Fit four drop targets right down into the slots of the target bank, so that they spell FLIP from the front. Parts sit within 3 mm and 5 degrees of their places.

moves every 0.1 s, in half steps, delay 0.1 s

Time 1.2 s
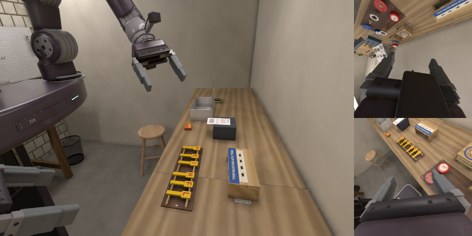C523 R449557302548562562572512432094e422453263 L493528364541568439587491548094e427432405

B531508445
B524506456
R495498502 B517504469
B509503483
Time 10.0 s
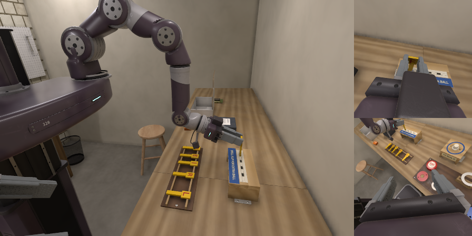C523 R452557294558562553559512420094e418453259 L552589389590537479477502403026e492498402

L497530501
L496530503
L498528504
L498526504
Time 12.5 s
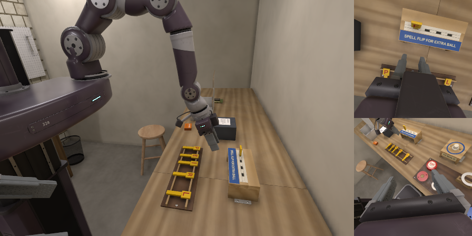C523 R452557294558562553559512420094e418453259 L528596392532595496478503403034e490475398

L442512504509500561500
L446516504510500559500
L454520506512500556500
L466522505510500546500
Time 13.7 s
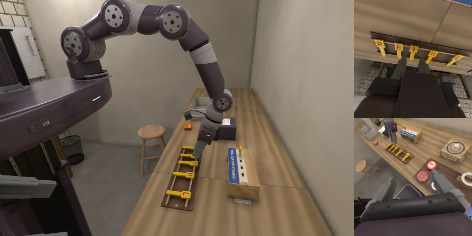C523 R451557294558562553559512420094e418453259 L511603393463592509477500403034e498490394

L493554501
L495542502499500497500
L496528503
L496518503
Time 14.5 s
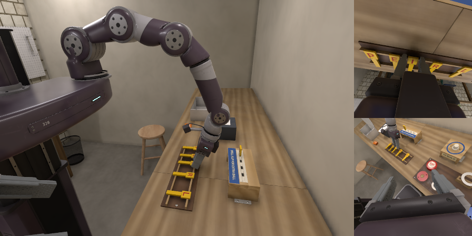C523 R452557294558562553559512420094e418453259 L510615393464593509477500403034e499501394

hold
hold
hold
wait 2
L504474497497500485500
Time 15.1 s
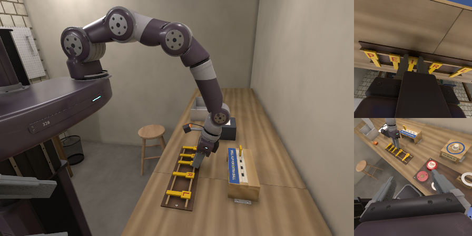C523 R452557294558562553559512420094e418453259 L510615393464593509477500403026e499501394

L513448493491500469500
Re501500503 L524430488488500449500e479384502
L532424485485500436500
L544420484486500430500
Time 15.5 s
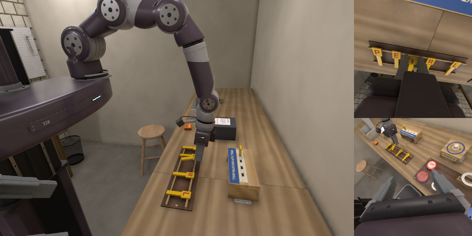C523 R452557294558562553559512421094e418453260 L514605391491600502477500403026e496486394

L551424483486500430500
L557430475485500432500
L563436469484500431500
L562442462482502435500
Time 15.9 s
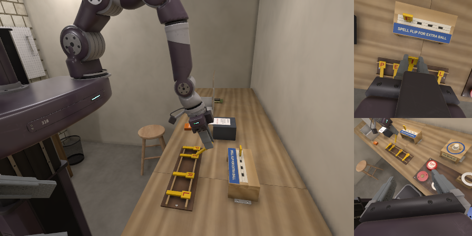C523 R451557294558562553559512421094e418453260 L525589386540591492477502403026e488470394

Re499500502 L561448455481502436500e501522480
L562460453482502439500
L564472454484502440500
L557486464487500446500
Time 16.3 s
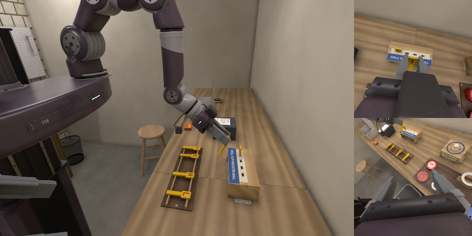C523 R452557294558562553559512420094e418453260 L538580377575564482477500403026e487473391

L546500472490500454500
L531514484494500468500
L517522493497500483500
L507526499499500493500
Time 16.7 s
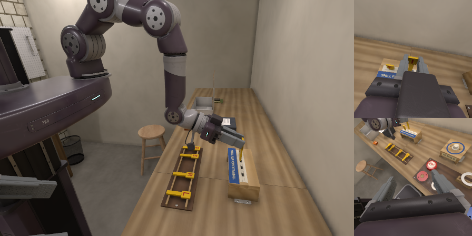C523 R452557294558562553559512420094e418453260 L547580372590539479477501403026e489488386

L502522501
L499512502
hold
hold
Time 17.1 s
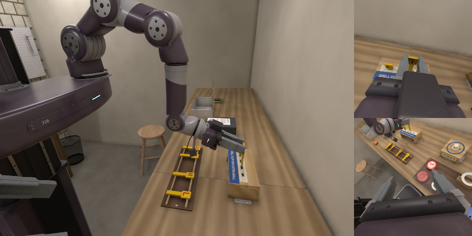C523 R452557294558562553559512420094e418453260 L548584372590537479477501403026e490494386

hold
L499508502
L499516502
L499518502
L499516502
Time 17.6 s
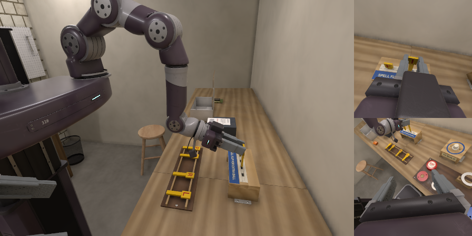C523 R452557294558562553559512420094e418453260 L548586371590537479477501403026e490496386

L497522501
L497526501
L496530503
L498530504
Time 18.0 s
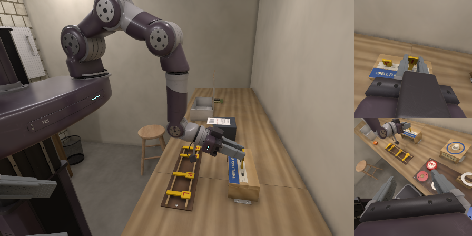C523 R452557294558562553559512420094e418453260 L548591371590537479477501403026e490501386

L498528504
L496524503
L496516503
hold
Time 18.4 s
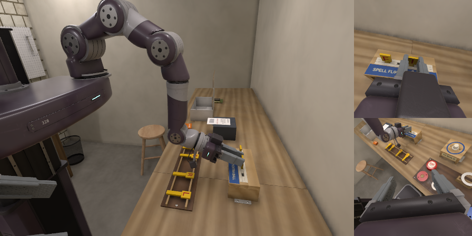C523 R452557294558562553559512420094e418453260 L548597371590537479477501403026e490507386

hold
hold
L497498501500500500510
L497498501500500500508
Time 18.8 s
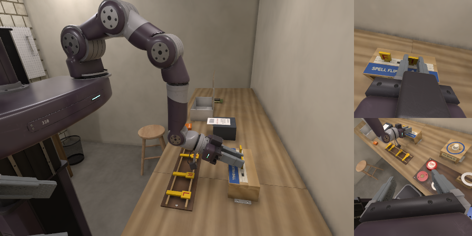C523 R452557294558562553559512420094e418453260 L548598371590537479477501403026e490508386

hold
hold
L494494504
L484486505
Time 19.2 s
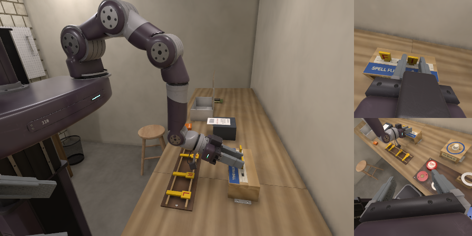C523 R452557294558562553559512420094e418453260 L548598371590537479477501403034e490508386

L471484503501500512500
L456486498506502532500
L446490488507506548500
L437494474506510559500
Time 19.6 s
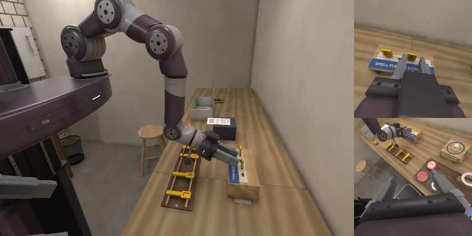C523 R452557294558562553559512421094e418453260 L543596372586547479476500403034e490500385

L433498464506510564500
L431500460510506564500
L431502464515502564500
L437502474516500562500
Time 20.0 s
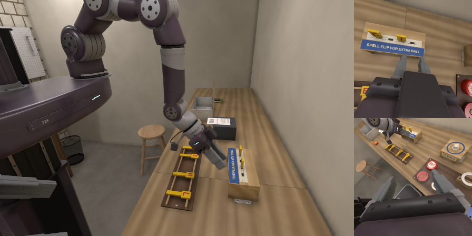C523 R452557294558562553559512420094e418453260 L529595365557579478472494404034e488481381

L443502484519498559500
L451504495521498556500
L454506494522498554500
L449510490525500553500
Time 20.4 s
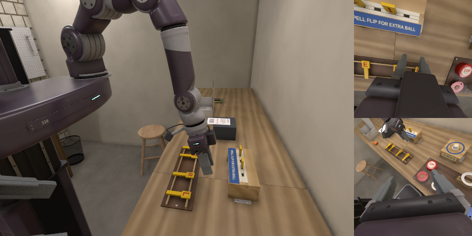C523 R452557294558562553559512420094e418453260 L517596361520598491476496403034e486474376

L446512483525500553500
L444516474517500554500
L449520472508500549500
L463522481503500538500
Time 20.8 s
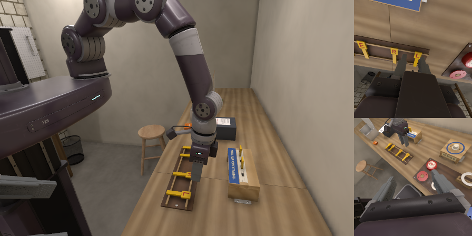C523 R452557294558562553559512420094e418453260 L507599357482598507477503403034e488482370

L477518493502498523500
L489510499501498512500
L495502502
hold
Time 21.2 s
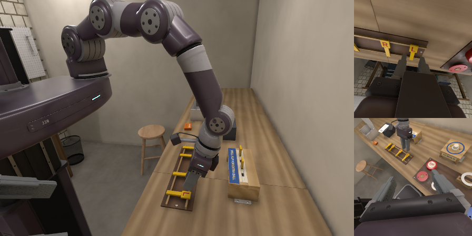C523 R452557294558562553559512420094e418453260 L501603354463593509477500403034e490491368

hold
L496526503
Re501500503 L494550504498502499500e508540493
L494554504
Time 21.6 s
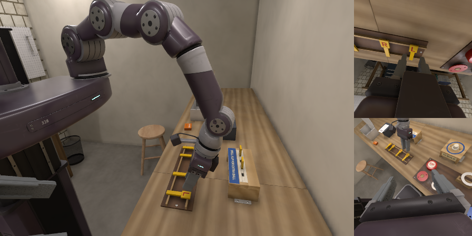C523 R451557294558562553559512420094e418453260 L501605354463592509477500403034e491493368

L496542503
L498528504
L498518504
L499508502
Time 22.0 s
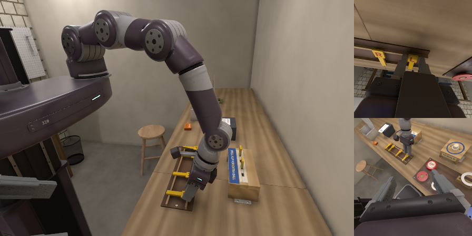C523 R452557294558562553559512420094e418453260 L501614354463592509476500403034e492501367

hold
hold
L499498502500500500466
hold
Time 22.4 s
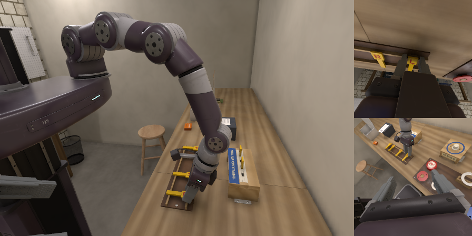C523 R452557294558562553559512420094e418453260 L501615354463593509476500403034e492503367

hold
hold
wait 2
L507470508499500484500
L520440514495500466500
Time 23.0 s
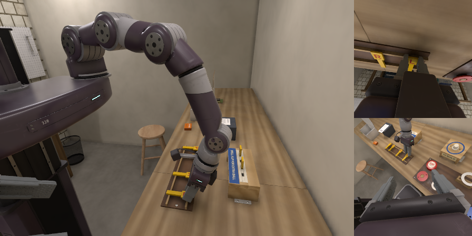C523 R452557294558562553559512420094e418453260 L501615355464593509476500403026e491503367

L536420521488500449500
L550412526481500436500
L555414519474500433500
L559422512469502433500
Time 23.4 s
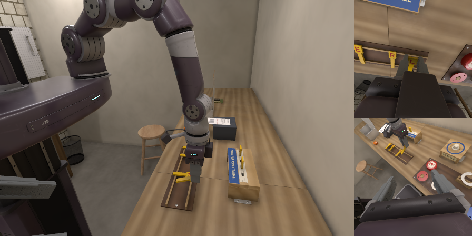C523 R451557294558562553559512421094e418453260 L509598359503600498476499403026e488479371

L568434517471504434500
L579440534478504433500
L586448551485500434500
L589456563489494434500
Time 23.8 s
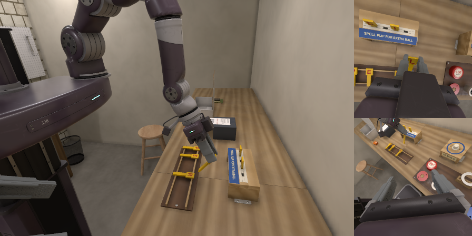C523 R452557294558562553559512421094e418453260 L524585363548585479472493404026e485468379

L588466570493490434500
L584476568496488437500
L575488556496490446500
L561500543493494456500
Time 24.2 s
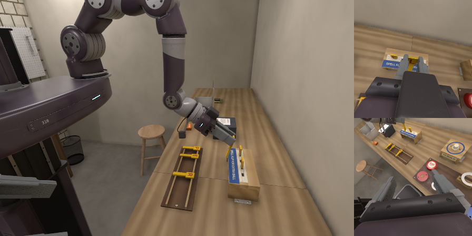C523 R452557294558562553559512420094e418453260 L542578376581555479476499403026e490476389

L541514525495498470500
L525522513497500483500
L511524505499500493500
L503522504
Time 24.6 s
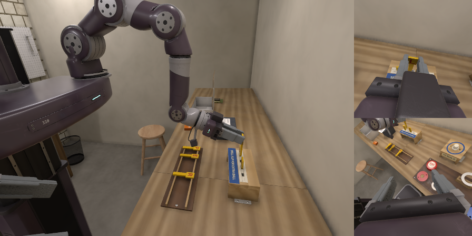C523 R452557294558562553559512420094e418453260 L550581380590538479477501403026e493490394

L499514502
hold
hold
hold
L497508501
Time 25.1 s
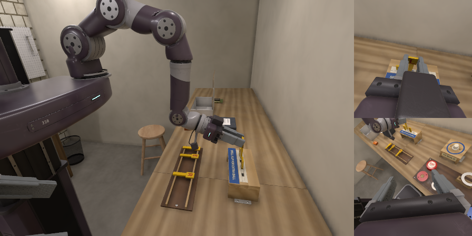C523 R452557294558562553559512420094e418453260 L550584380590538479477501403026e494494394

L498516499
L498518499498500499500
L497518501
L497520501
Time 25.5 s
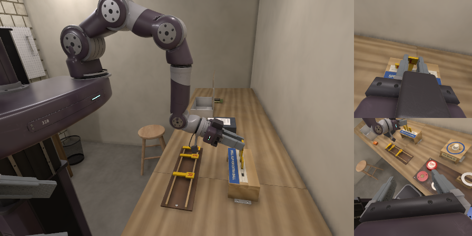C523 R452557294558562553559512420094e418453260 L550587380590538479477500403026e494497394

L496526503
L499526502
L496524503
L496514503
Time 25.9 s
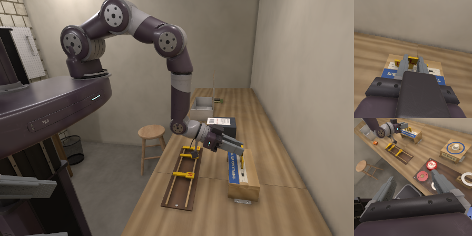C523 R452557294558562553559512420094e418453260 L551593380590537479477500403026e494502394

hold
hold
L497498501500500500510
L497498501500500500508
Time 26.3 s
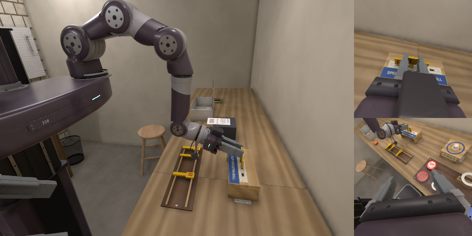C523 R452557294558562553559512420094e418453260 L550594380590537479477500403026e494504394

hold
L499498502
L496496503
L489490503
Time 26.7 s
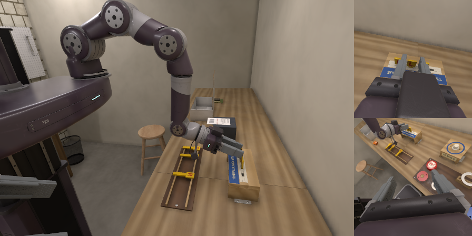C523 R452557294558562553559512420094e418453260 L550594380590538479477500403034e494504394

L478486509501500503500
L467486521507498522500
L459488535512496542500
L457494554517492554500
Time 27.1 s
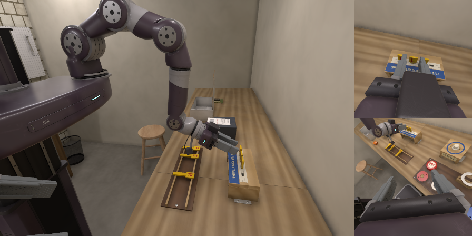C523 R452557294558562553559512421094e418453260 L545592383586547481478501403034e494499394

L456500568522490558500
L457504575521492560500
L457508575520496562500
L457510566516498562500
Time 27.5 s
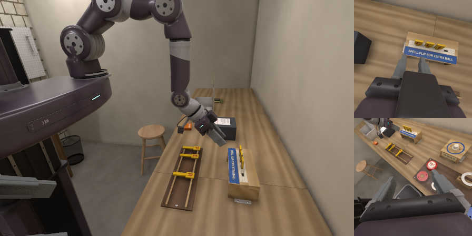C523 R452557294558562553559512421094e418453260 L536592397560580494481507402034e493479400

L458508551511500562500
L462508535506502555500
L468508524502502548500
L470510523502502544500
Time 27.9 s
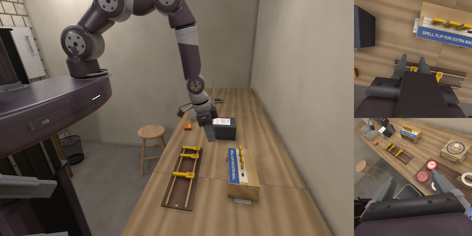C523 R452557294558562553559512420094e418453260 L528595406523597500478505403034e494472406

L467514530501500550500
L464518540503500555500
L466522548506500555500
L469524552511500548500
